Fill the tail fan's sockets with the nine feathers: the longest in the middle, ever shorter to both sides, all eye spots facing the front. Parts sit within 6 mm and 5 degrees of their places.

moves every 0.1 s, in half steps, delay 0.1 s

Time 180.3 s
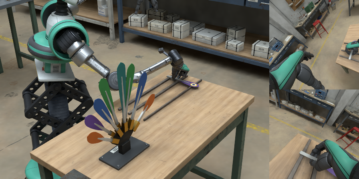C528 R545747740478596519565500576007t515534624i523556625m507556625r491541558l479538554e466719680 L508665786500600500404500471096t515512623i521394624m504394625r487393622l472396602e435646844

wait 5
R497478499494500494500
R496454493488500487500
R492440480479496481500
R482440462474494477500
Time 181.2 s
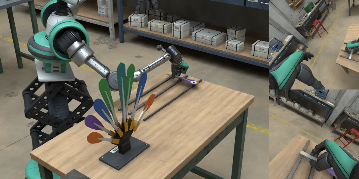C528 R545740738486598511564501577007t515534624i523556625m507556625r491541558l479538554e466717677 L508665786500600500404500471096t515512623i521394624m504394625r487393622l472396602e435646844

R469448441470492478500
R459460423469490480500
R452470412468486485500
R448476407469486487500
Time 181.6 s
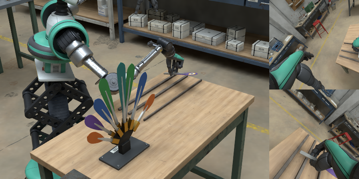C528 R538731723501599489559509580007t515534624i523556625m507556625r491541558l479538554e462715664 L508665786500600500404500471096t515512623i521394624m504394625r487393622l472396602e435646844

R447480403469486487500
R446482402469486489500
R446482402469486489500e445470425
R448482401469486489500e439466425
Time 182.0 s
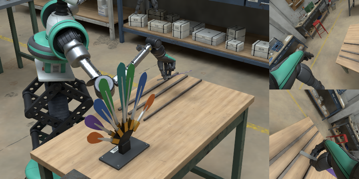C528 R527727702513594468553521582007t515534624i523556625m507556625r491541558l479538554e452710647 L508665786500600500404500471096t515512623i521394624m504394625r487393622l472396602e435646844

R450482400469486489500e433458427
R451480402469486489500e427460435
R453474404469488487500e422480453
R455474403468488485500e421510474
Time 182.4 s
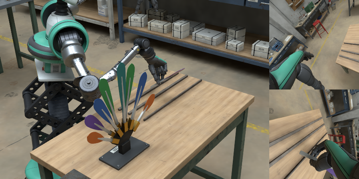C528 R518722681526583451548533581007t515534624i523556625m507556625r491541558l479538554e437703634 L508665786500600500404500471096t515512623i521394624m504394625r487393622l472396602e435646844

R456474401467486483500
R456474399467486483500
R453472397467488483500
R451472396468490485500
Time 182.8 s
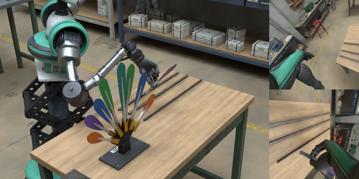C528 R509716660541566438545544577007t515534624i523556625m507556625r491541558l479538554e418711635 L508665786500600500404500471096t515512623i521394624m504394625r487393622l472396602e435646844

R449472397468490485500
R447474397470490484500
R446474400472492486500
R446476400475492487500
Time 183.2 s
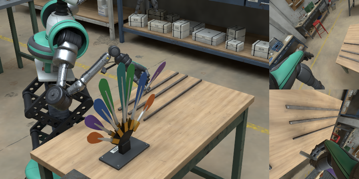C528 R499710639553547430545554571007t515534624i523556625m507556625r491541558l479538554e399718641 L508665786500600500404500471096t515512623i521394624m504394625r487393622l472396602e435646844

R447478399475492487500
R453482395477492486500
R468486393479492488500
R488492395482494491500
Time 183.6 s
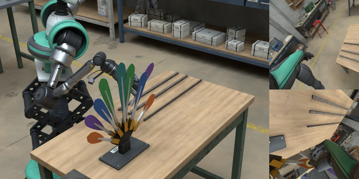C528 R490705618561530427547561564007t515534624i523556625m507556625r491541558l479538554e386721649 L507665786500600500404500471096t515512623i521394624m504394625r487393622l472396602e435646844

R507498416488496495500
R520502443
R517502474497500499500
R506500492
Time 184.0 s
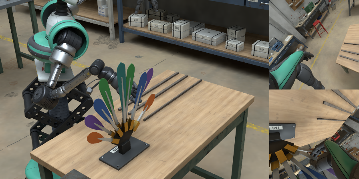C528 R493705605563525427547563562007t515534624i523556625m507556625r491541558l479538554e387719647 L508665786500600500404500471096t515512623i521394624m504394625r487393622l472396602e435646844

hold
hold
hold
hold
R499510496499500498500
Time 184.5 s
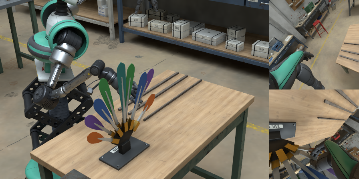C528 R493705605563524426547563561007t515534624i523556625m507556625r491541558l479538554e387719647 L508665786500600500404500471096t515512623i521394624m504394625r487393622l472396602e435646844

R495516491497498499500
R493516490
R493512492
R493512492
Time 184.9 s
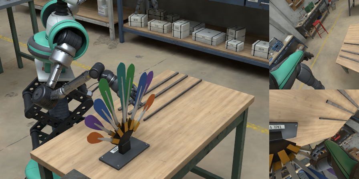C528 R492708603564523427547564561007t515534624i523556625m507556625r491541558l479538554e385720649 L508665786500600500404500471096t515512623i521394624m504394625r487393622l472396602e435646844

R491514490
R490518488
R488520487
R488522487
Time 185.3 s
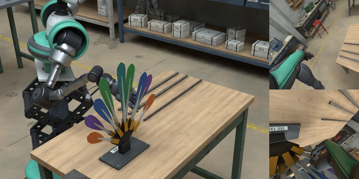C528 R490711601564523427547564561007t515534624i523556625m507556625r491541558l479538554e383721651 L508665786500600500404500471096t515512623i521394624m504394625r487393622l472396602e435646844

R488520487
R490518488
R493514490
hold
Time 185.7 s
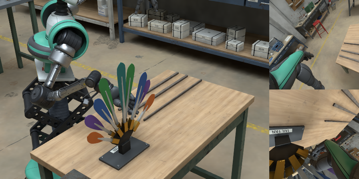C528 R488716598564523427547564561007t515534624i523556625m507556625r491541558l479538554e382722653 L507665786500600500404500471096t515512623i521394624m504394625r487393622l472396602e435646844

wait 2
R500502500t501510497i499496498m500495498
R499502498t500501500i500500501m500499500
R498502501t500499500i500501500m500501500
R497500503t500499500i500502500m500502500
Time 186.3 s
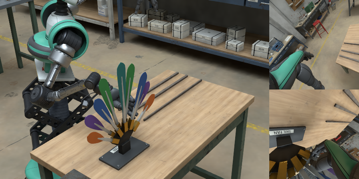C528 R487716598564523427547564561009t514533624i523557625m507557626r491541558l479538554e381722653 L507665786500600500404500471096t515512623i521394624m504394625r487393622l472396602e435646844

R495498506t500499499i500502499m500502499
R491494511t501498500i500503500m500503500
R477488526t501492500i500509500m500511500r500500502l500500502
R464482539t501487500i500515501m500515500l500500503
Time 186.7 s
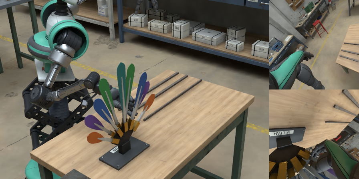C528 R486716600564523427547564561015t515530624i523560625m507560625r491541558l479538554e379722655 L508665786500600500404500471096t515512623i521394624m504394625r487393622l472396602e435646844

R459478544t500488500i500514501m499514500
R459472544t500494500r499500502l500500502
R461468542
R464468539r500500502l500500502
